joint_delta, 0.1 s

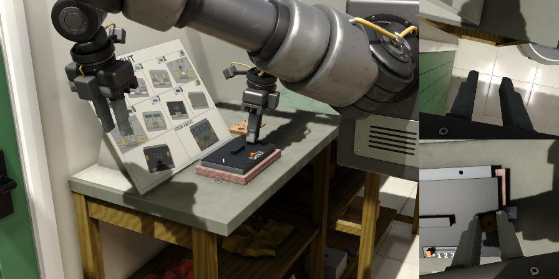R joints 114 7 -117 122 -59 0 8, 434 -65 52, 14 4 -99, 24 -97 0, 19. L joints 133 52 -125 113 -67 31 -116, 473 329 186, 2 -26 -97, -100 -5 0, 27. Torso joints 683. Base. Camera -169 944 486, 55 -76 -35, -82 -58 -3

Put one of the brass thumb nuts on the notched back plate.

R499501499500501498499510 L500500500500500500500500 B500500500
